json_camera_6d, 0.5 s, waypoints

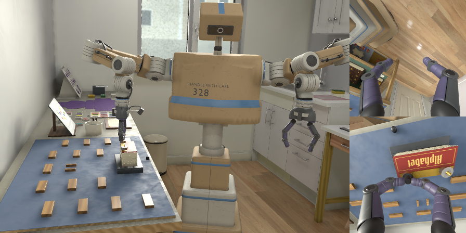R -217 97 1377, -4 97 22, 2 22 -97, 9, tips 0 -13 129, 0 13 131. L 462 109 1237, -3 97 22, 80 16 -58, 68, tips 0 43 146, 0 -42 147. Base. Camera 518, 3 -97 -22
{"right": {"position": [-0.217, 0.097, 1.377], "rotation": [0.999, 0.031, 0.030, 0.022, 0.225, -0.974], "gripper": 0.009, "thumb": [0.000, -0.013, 0.129], "index": [0.000, 0.013, 0.131]}, "left": {"position": [0.462, 0.109, 1.237], "rotation": [0.600, -0.157, 0.785, 0.800, 0.159, -0.579], "gripper": 0.068, "thumb": [0.000, 0.043, 0.146], "index": [0.000, -0.042, 0.147]}, "base": [0.000, 0.000, 0.000]}

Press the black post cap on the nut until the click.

{"right": {"position": [-0.217, 0.100, 1.378], "rotation": [0.999, 0.026, 0.028, 0.022, 0.221, -0.975], "gripper": 0.024, "thumb": [0.000, -0.022, 0.130], "index": [0.000, 0.020, 0.130]}, "left": {"position": [0.462, 0.109, 1.237], "rotation": [0.607, -0.154, 0.780, 0.794, 0.160, -0.586], "gripper": 0.068, "thumb": [0.000, 0.042, 0.146], "index": [0.000, -0.043, 0.147]}, "base": [0.000, 0.000, 0.001]}
